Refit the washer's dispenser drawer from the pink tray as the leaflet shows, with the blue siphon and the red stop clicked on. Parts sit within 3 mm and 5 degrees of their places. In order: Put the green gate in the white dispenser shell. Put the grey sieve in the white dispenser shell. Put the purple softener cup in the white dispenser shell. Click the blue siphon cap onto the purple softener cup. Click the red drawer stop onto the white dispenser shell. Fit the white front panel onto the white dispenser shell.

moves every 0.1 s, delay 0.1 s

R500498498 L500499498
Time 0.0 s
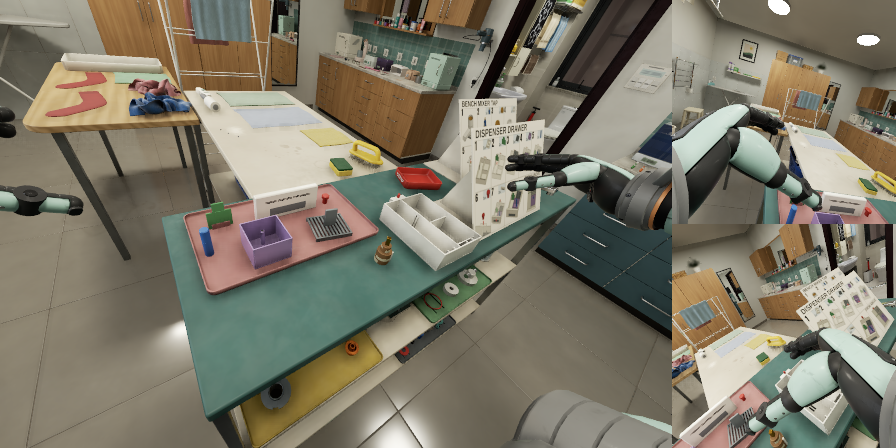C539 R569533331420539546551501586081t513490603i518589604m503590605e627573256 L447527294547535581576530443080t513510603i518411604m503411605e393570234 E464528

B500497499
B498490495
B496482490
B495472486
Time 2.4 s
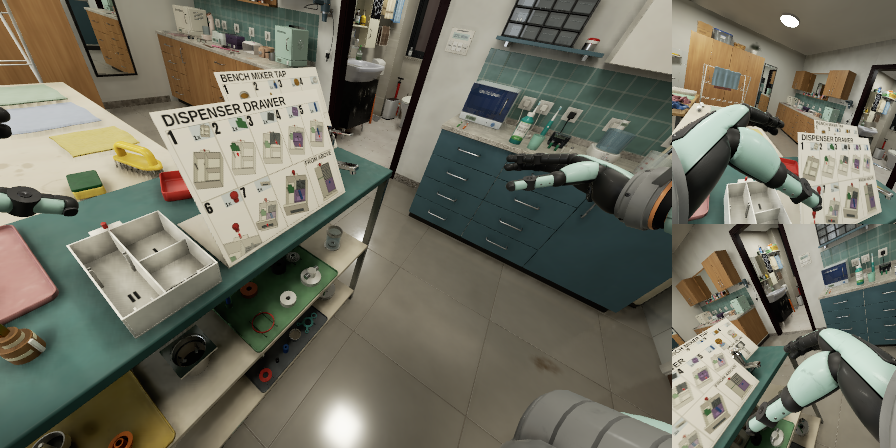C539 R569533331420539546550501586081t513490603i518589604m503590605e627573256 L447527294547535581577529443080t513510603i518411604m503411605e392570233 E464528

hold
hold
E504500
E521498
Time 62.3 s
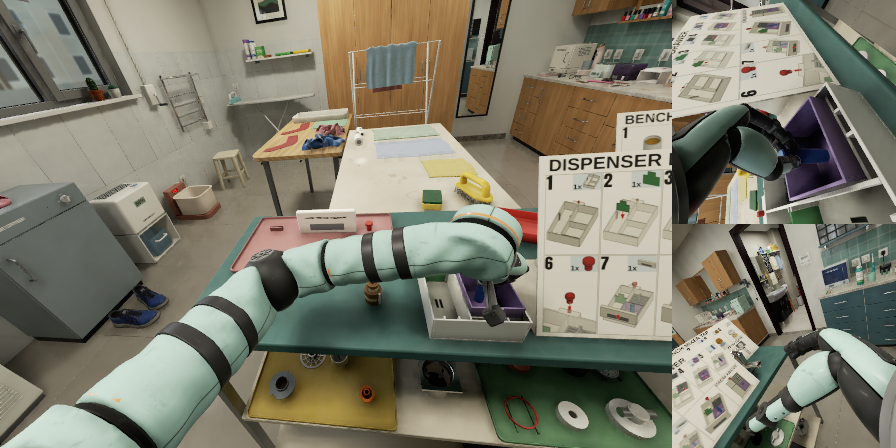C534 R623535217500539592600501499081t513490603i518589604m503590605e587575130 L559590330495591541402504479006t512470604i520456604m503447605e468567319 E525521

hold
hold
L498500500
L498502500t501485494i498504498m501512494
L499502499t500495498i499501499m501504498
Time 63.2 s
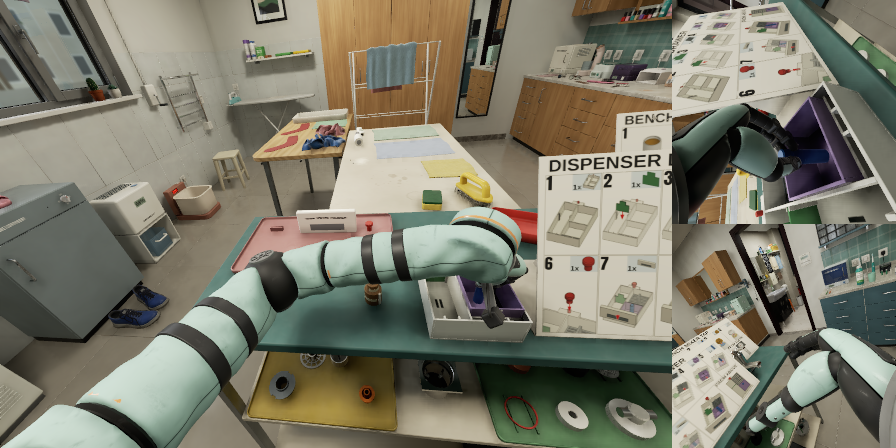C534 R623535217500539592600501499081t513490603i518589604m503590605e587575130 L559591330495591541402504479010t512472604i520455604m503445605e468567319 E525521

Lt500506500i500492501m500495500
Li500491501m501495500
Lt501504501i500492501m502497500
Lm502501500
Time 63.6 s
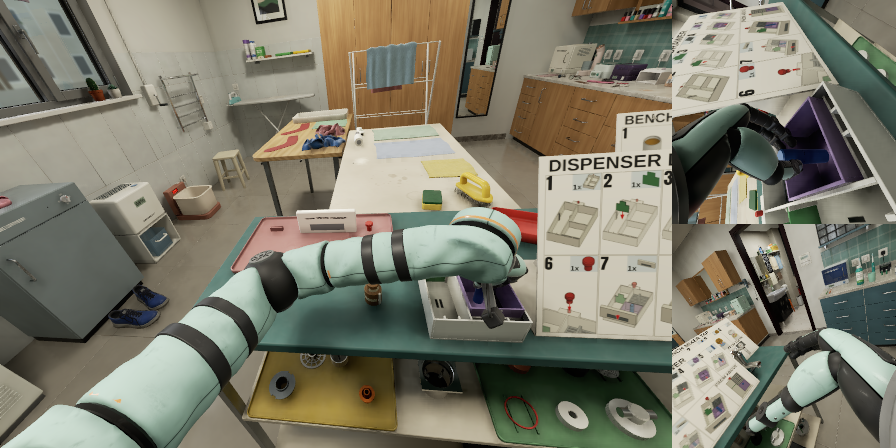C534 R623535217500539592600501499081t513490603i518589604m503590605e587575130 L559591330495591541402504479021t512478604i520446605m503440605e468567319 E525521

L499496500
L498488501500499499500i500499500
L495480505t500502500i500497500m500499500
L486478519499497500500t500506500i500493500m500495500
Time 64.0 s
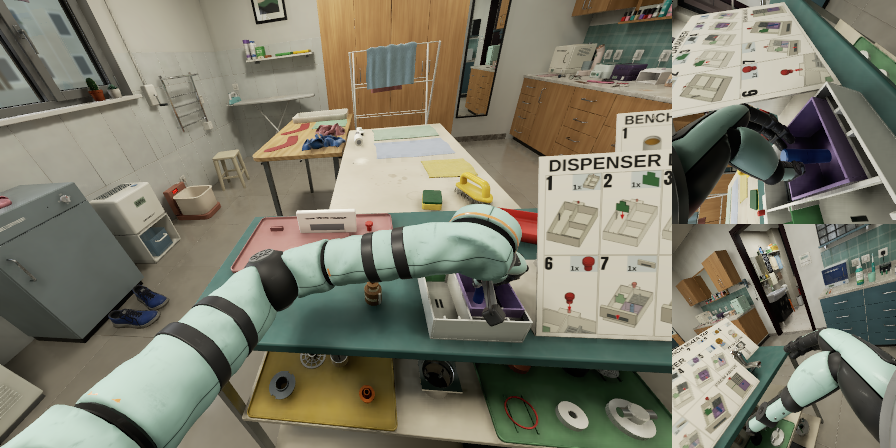C534 R623535217500539592600501499081t513490603i518589604m503590605e587575130 L559588331495591541403504478024t513479605i520443605m505442605e467565320 E525521

L477480534498495500500m500495500
L471485542497494500500
L469490544497494500500
L469493545498494500500
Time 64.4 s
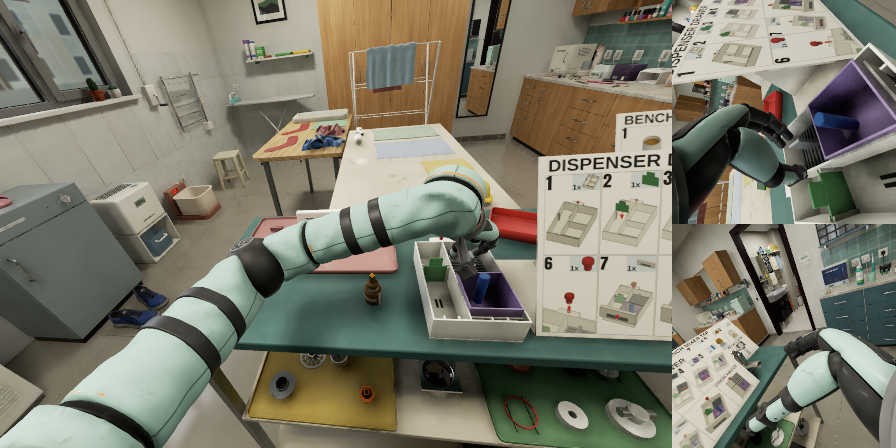C534 R623535217500539592600501499081t513490603i518589604m503590605e587575130 L549581346492593537404503471035t512484605i520436605m505437605e459561323 E525521

L470495545498493500500
L470497545498493500500
L470499545498493500500
L469500545498493500500
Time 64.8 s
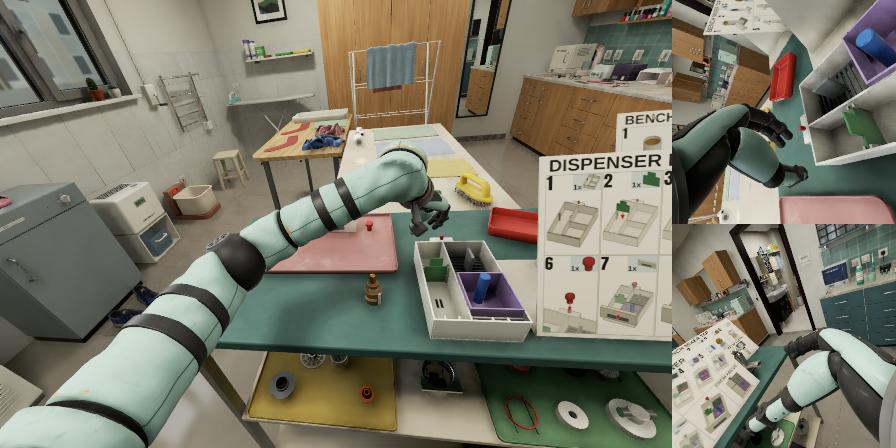C534 R623535217500539592600501499081t513490603i518589604m503590605e587575130 L536580367488594532408502461035t512485605i520436605m505437605e452560324 E525521

L469501545498494500500
L470502545499494499500
L470503544499494499500
L472505540499494500500
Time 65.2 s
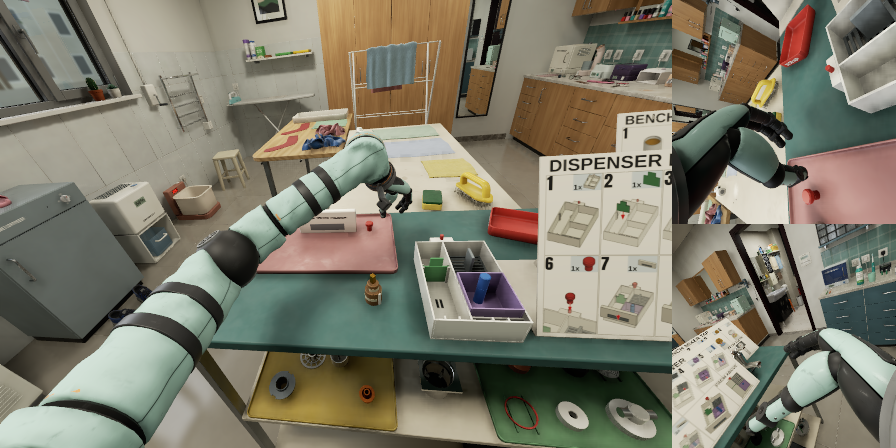C534 R623535217500539592600501499081t513490603i518589604m503590605e587575129 L523581387486595527412501453035t512485605i520436605m505437605e452558324 E525521

L477507534499495500500
L485509522500497500500
L492509510501498500500
L497505503
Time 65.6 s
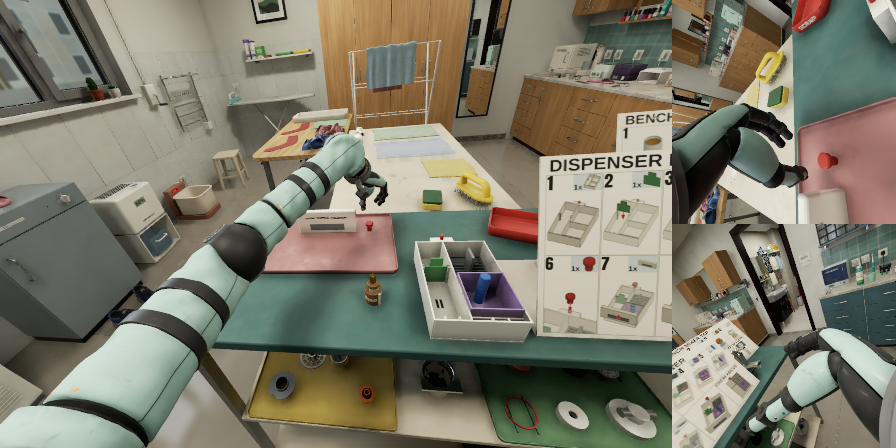C534 R623535217500539592600501499081t513490603i518589604m503590605e587575129 L515585400485596524415500447035t512485605i520436605m505437605e456557323 E525521

hold
L499498498500500500500
hold
L499499499
hold
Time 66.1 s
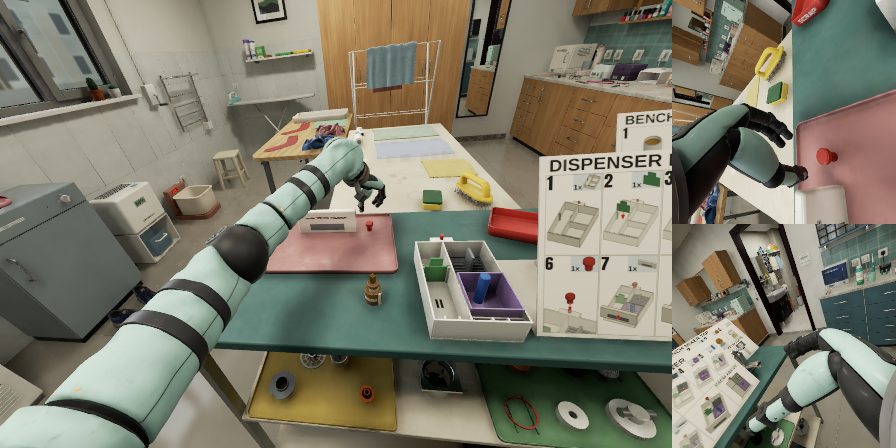C534 R623535217500539592600501499081t513490603i518589604m503590605e587575129 L515586401484596524415500447035t512485605i520436605m505437605e456557323 E525521

L499497499
L499492499
L499491498
L499503497
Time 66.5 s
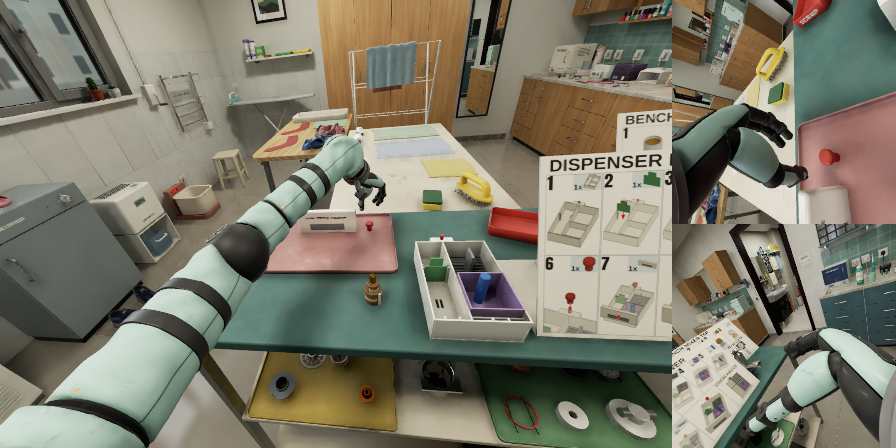C534 R623535217500539592600501499081t513490603i518589604m503590605e587575129 L515584401484596524415500447035t512485605i520436605m505437605e456556323 E525521

L499516497
L499518498
L498512499
L498505499
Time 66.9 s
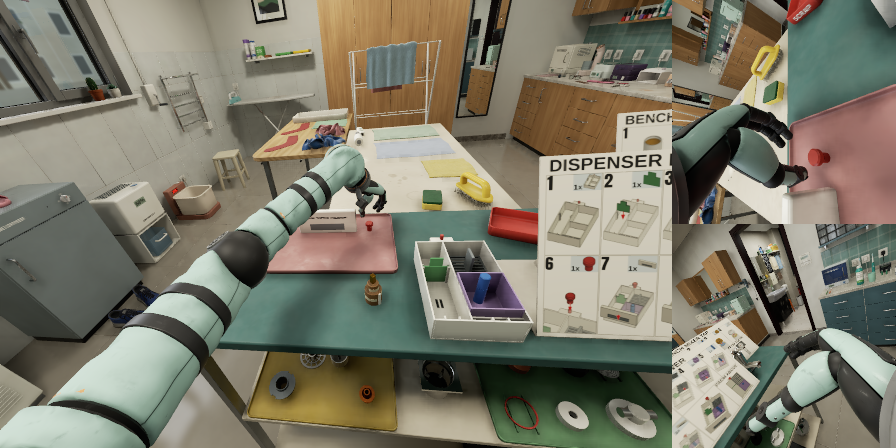C534 R623535217500539592600501499081t513490603i518589604m503590605e587575129 L515591400484596524415500447035t512485605i520436605m505437605e455560323 E525521

hold
hold
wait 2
L499499498
hold
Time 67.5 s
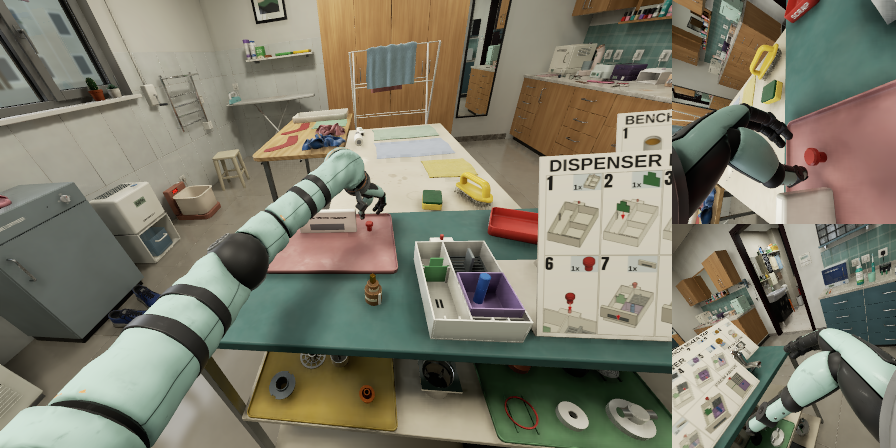C534 R623535217500539592600501499081t513490603i518589604m503590605e587575129 L515592400484596524415500447035t512485605i520436605m505437605e455560323 E525521

L499498498
hold
hold
L499504499
L499510500
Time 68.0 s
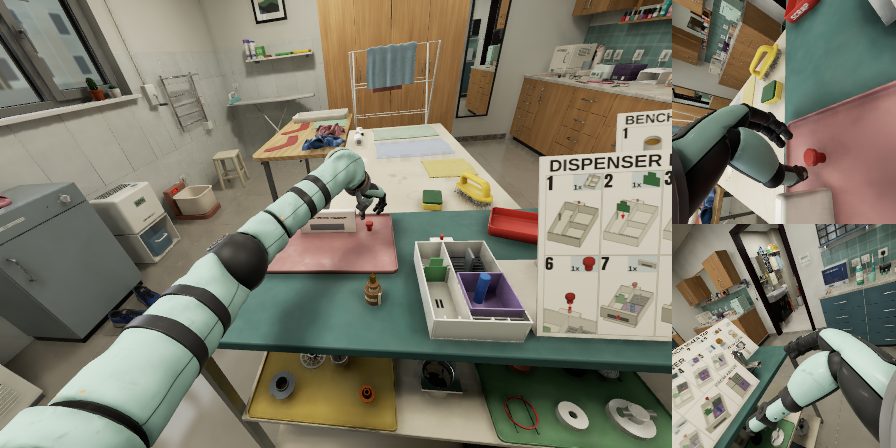C534 R623535217500539592600501499081t513490603i518589604m503590605e587575129 L515593400484596524415500447035t512485605i520436605m505437605e455561323 E525521

L498514500
L498515499t500496500i500502500m500503500
L499511499t500495499i500501500m500502499
L499506499t501491499i500503500m500503499
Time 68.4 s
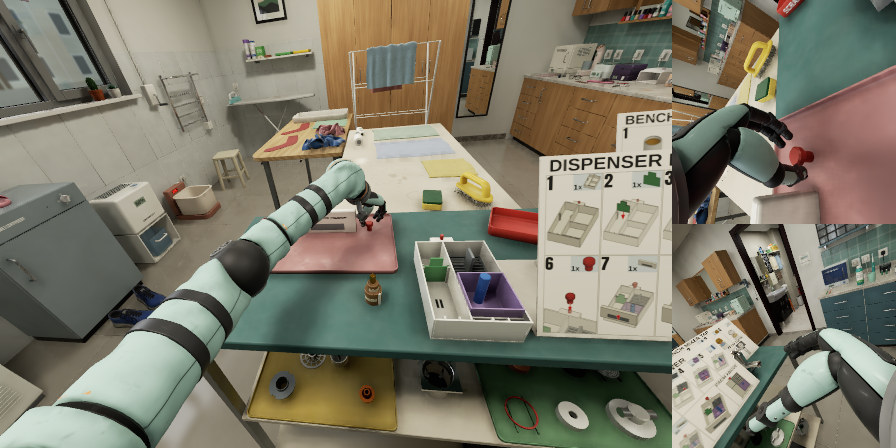C534 R623535217500539592600501499081t513490603i518589604m503590605e587575129 L515599400484596524415500447031t513482605i520437605m505439605e455564322 E525521

L499502498t500499500i500501500m501500500
L499500498t500497500i500501500m500502500
Lt500503500i500502500m500501500
Lt500499500m500502500
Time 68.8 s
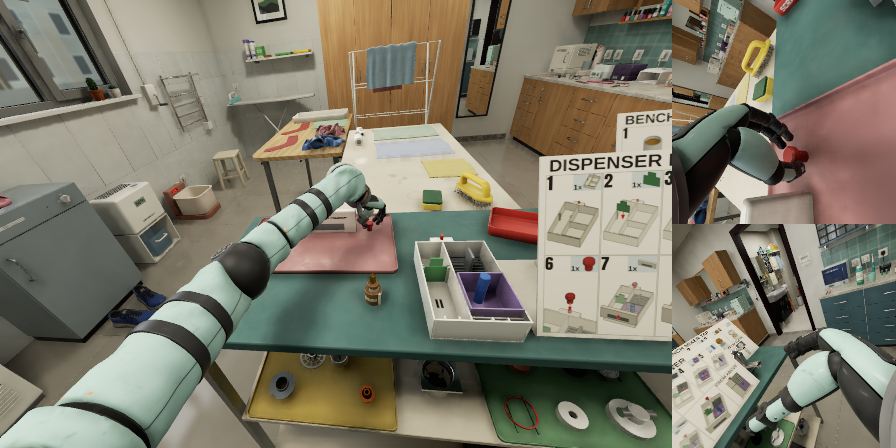C534 R623535217500539592600501499081t513490603i518589604m503590605e587575129 L515600400484596524415500447026t513479604i520440605m505440605e455565322 E525521

Lt500497500i500504500m500504500
Li500504500
Lt500496500i500504500m500504500
Lt500497500i500504500m500504500
Lt500501500i500504500m500499500
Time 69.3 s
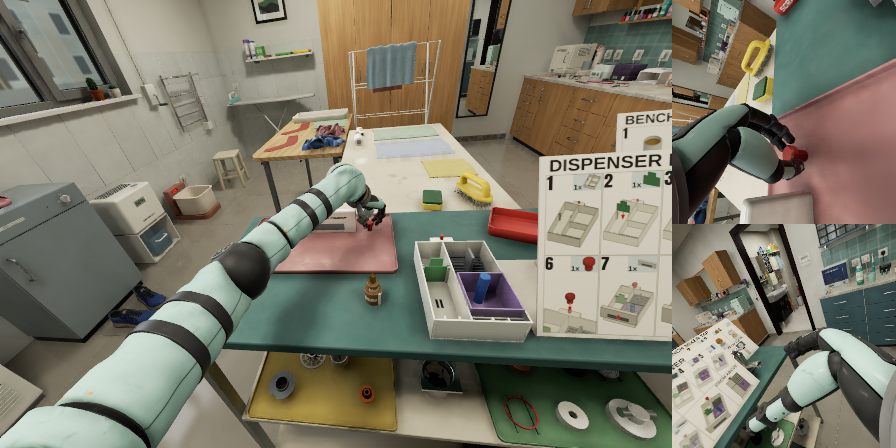C534 R623535217500539592600501499081t513490603i518589604m503590605e587575129 L515600400484596524415500447019t513476604i520444605m505444605e455565322 E525521

Li500504500m500499500
Li500504500
Li500505500
Lt500498500i500501500m500501500
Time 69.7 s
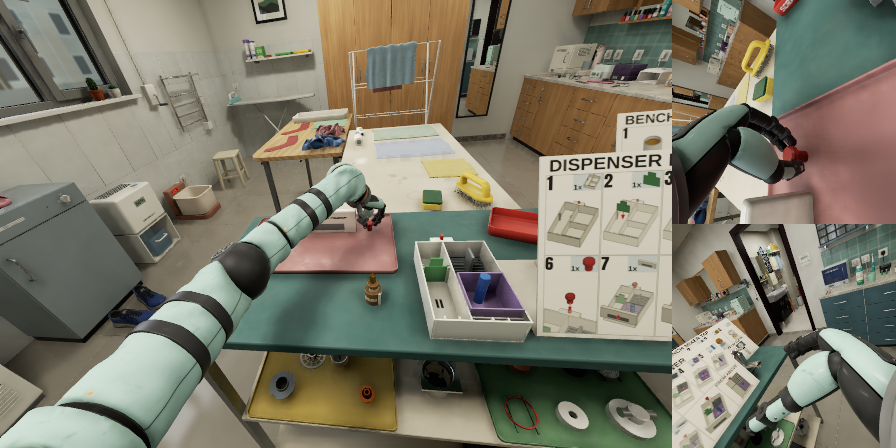C534 R623535217500539592600501499081t513490603i518589604m503590605e587575129 L515600400484596524415500447019t513477604i520449605m505443605e455565322 E525521

Lt500493499i499501499m500503499
Lt500494499
L498498499i499502499
L498494499t500495498i500503499m500503499
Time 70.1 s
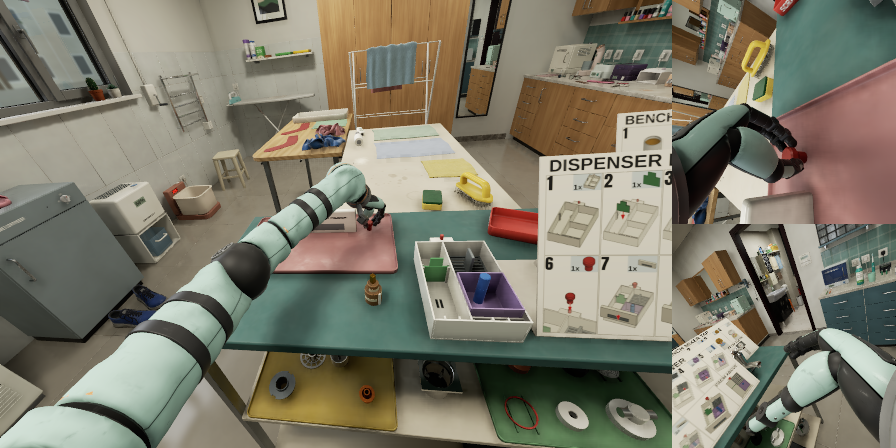C534 R623535217500539592600501499081t513490603i518589604m503590605e587575129 L515600400484596524415500447016t513475604i520449605m505444605e455565322 E525521

L499489499t500494498
L499484499t500493498i500504499m500504499
L499482499
L499488499
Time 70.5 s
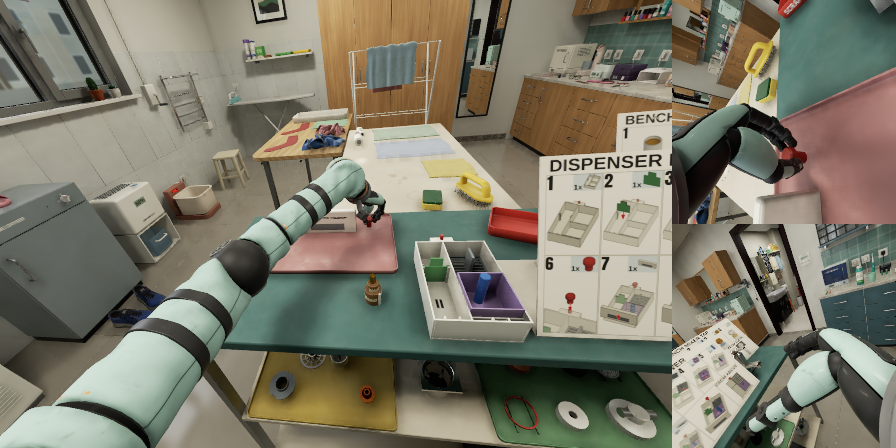C534 R623535217500539592600501499081t513490603i518589604m503590605e587575129 L515595400484596524415500447014t513475604i520450605m506445605e455562323 E525521

hold
L498498499
Lt501493498m499505498
L499498498t501492498
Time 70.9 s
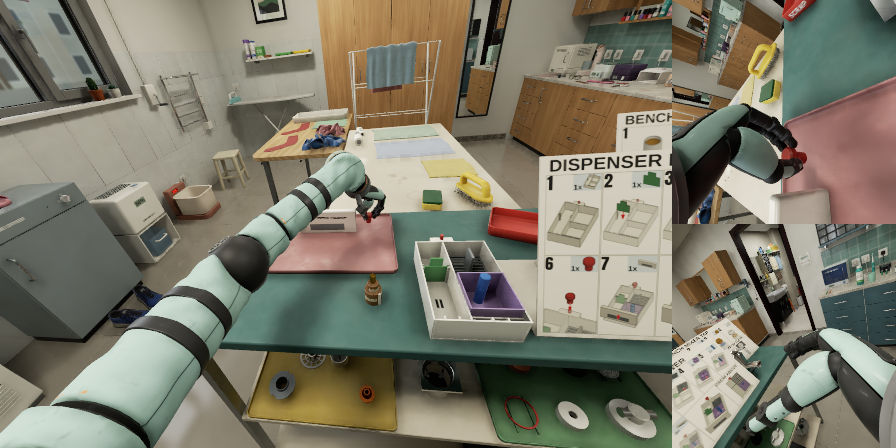C534 R623535217500539592600501499081t513490603i518589604m503590605e587575129 L515593400484596524415500447014t513475604i520451605m506445605e455561323 E525521

L504492494
L510486489
L519482481500500499500
L528480473
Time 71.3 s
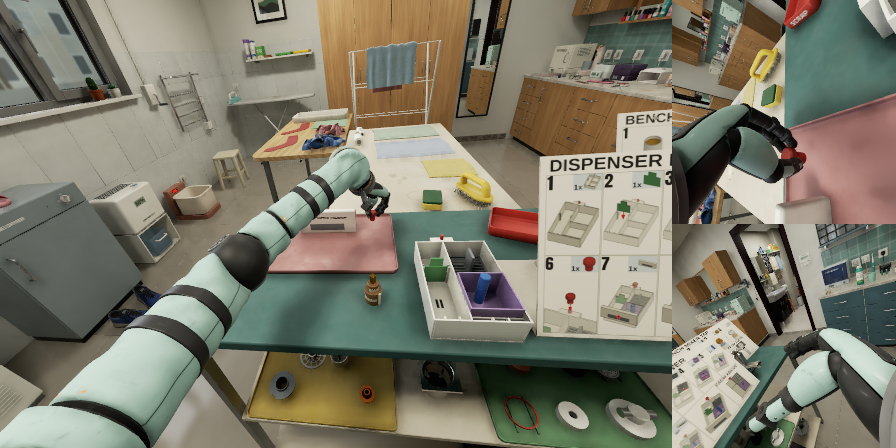C534 R623535217500539592600501499081t513490603i518589604m503590605e587575129 L519590397485596524415500447013t513474604i520451605m505445605e455561323 E525521

L534481469501500499500t500491498i499503499e510493499
L536483467m500505498
L536485466500500499500
L536486467500500498500m500506498
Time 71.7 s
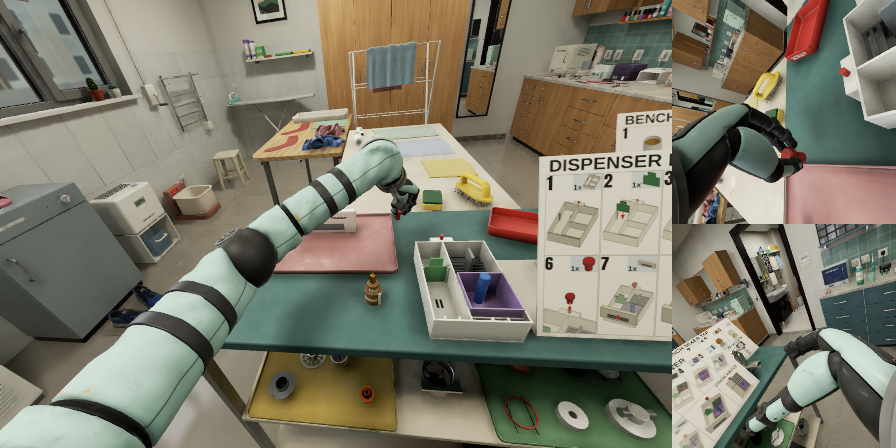C534 R623535217500539592600501499081t513490603i518589604m503590605e587575129 L536582381486596526415502447013t513474604i520451605m505445605e461558322 E525521

L535489468
L532492469
L526497474500500499500
L520502481
